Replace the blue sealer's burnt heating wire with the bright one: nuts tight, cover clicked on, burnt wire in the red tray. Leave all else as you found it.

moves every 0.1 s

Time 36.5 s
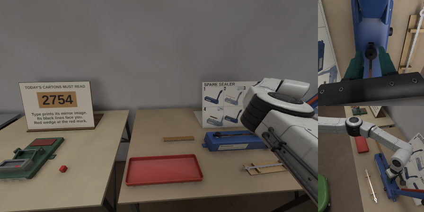C533 R633608348500600500518500402035e567543299

R500500500500556500500
R500500500500558500500
R500500500500558500500
R500500500500558500500e500500500
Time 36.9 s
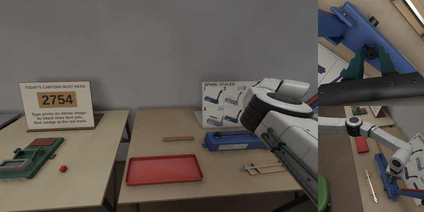C533 R633608348500600500438500422035e566543299

R500500499500558500500
R500500499500558500500
R500500500500559500500e499499500
R500499500500559500500
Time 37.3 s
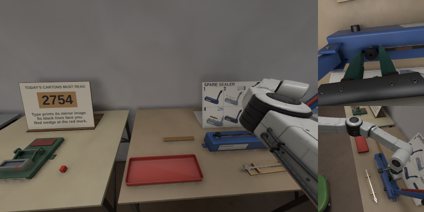C533 R633608348500600500400500496035e566543299

R500498500500558500500
R500499500500558500500e500500500
R500500500500558501500
R500500499500558501500
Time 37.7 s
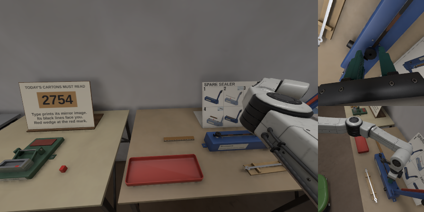C533 R633608348500600500431500573035e566543299

R500500499500558500500e499499500
R500499500500558500500
R500499500500559500500
R500501499500559500500e499500500
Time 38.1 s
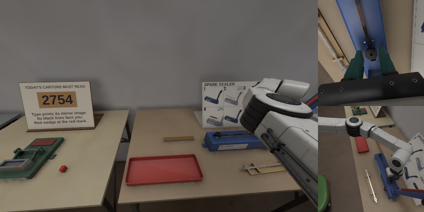C533 R633608347500600500511500599035e566544299

R500500500500558500500
R500499500500558500500
R500500500500558500500e500501500
R500499500500558500500
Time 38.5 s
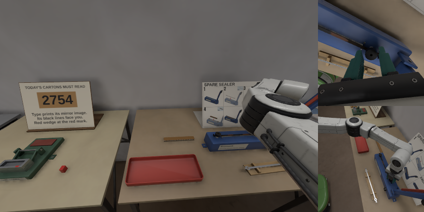C533 R633608348500600500582500557035e566544299

R500499500500558500500e500498500
R500500500500559500500
R500499500500559500500
R500499500500554500500e500499500
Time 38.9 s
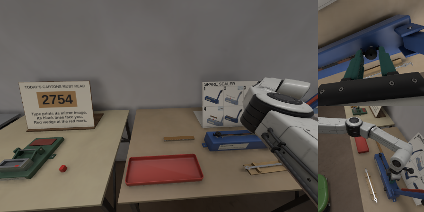C533 R633607347500600500597500475035e567543299

R500500500500534499500
R500500500500513499500
R500501499500502500500
R500499500
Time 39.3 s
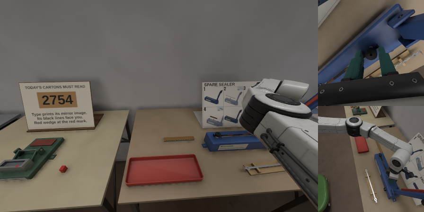C533 R633608348500600500590500456035e566544299

R500499500500500500465
hold
hold
hold
hold
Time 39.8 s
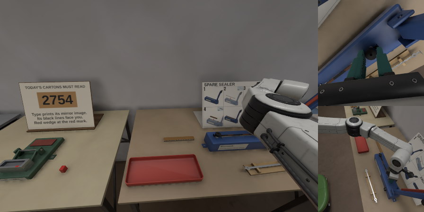C533 R633608348500600500590500456026e566544299

hold
R500499500500496500500
R500499500500476500500
R500499500500454500500
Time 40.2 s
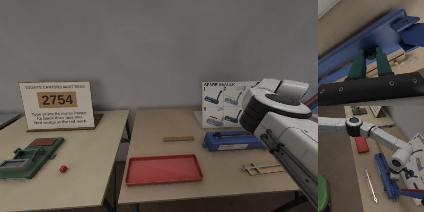C533 R633608348500600500598500478025e566544299

R500499500500444500500e500496500
R500499500500442500500
R500499500500442500500
R500499500500442500500
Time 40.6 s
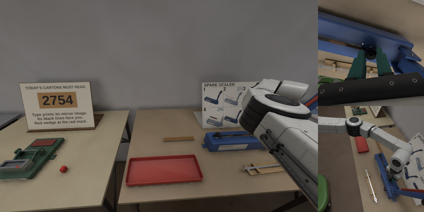C533 R633609348500600500581500559025e566544299

R500499500500441500500e502498501
R500499500500441500500
R500499500500442500500
R500499500500442500500
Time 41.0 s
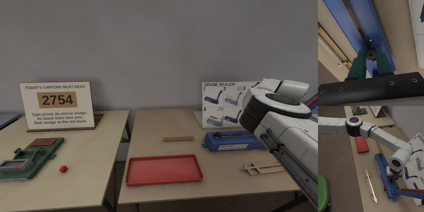C533 R633608348500600500508500600025e566544299

R500499500500441500500e500498500
R500499500500441500500
R500499500500442500500
R500499500500442500500e501498500
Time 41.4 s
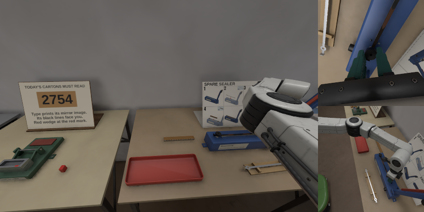C533 R633607348500600500430500571025e566543299

R500499500500441500500
R500499500500441500500
R500499500500442500500e501499500
R500499500500442500500
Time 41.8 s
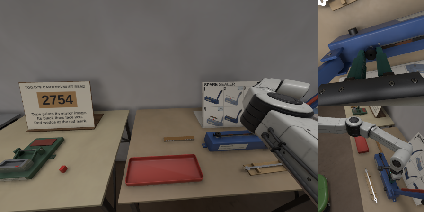C533 R633608348500600500400500493025e567543299

R500499500500442500500
R500499500500441500500e498498499
R500498500500441500500
R500498500500442500500
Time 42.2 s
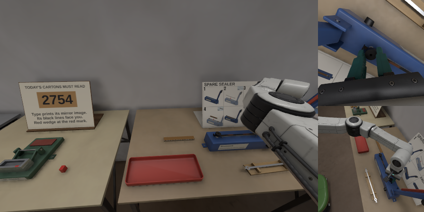C533 R633607348500600500440500420025e567543299

R500498500500442500500e500497500
R500499500501441500500
R500498500501441500500
R500499499500446500500
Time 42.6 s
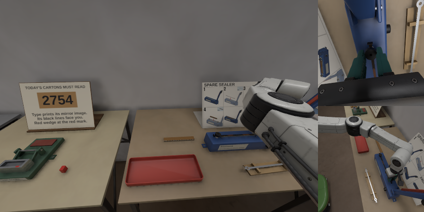C533 R633607348500600500522500402025e567543299

R500499499500466500500
R500499500500487500500
hold
hold
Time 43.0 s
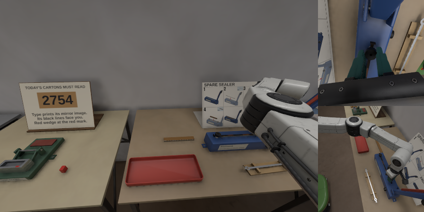C533 R633607348500600500541500409025e567543299

R496492497500504500500e492492501
R489486494500510500500
R473488487500522500500
R460495481500534500500
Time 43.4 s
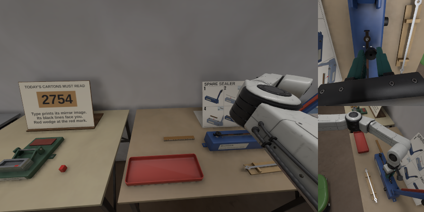C533 R625602344500600501519501402025e558539300

R453499477499540500500e441497499
R453500476499542500500e443497495
R452501476499542500500e446497492
R451501476499542501500
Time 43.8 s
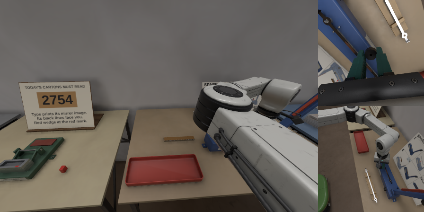C533 R605603334500600501459501409025e534539298

R452500476499542501500
R453502476499542501500e451501483
R457509478500544500500e456503482
R463519482500547500500e464506483
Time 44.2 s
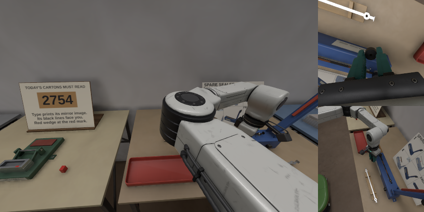C533 R586606324500600501413501451025e513539292

R477534489499546501500
R490543495499543501500
R498543498500535500500
R499535500500526500500e501517499
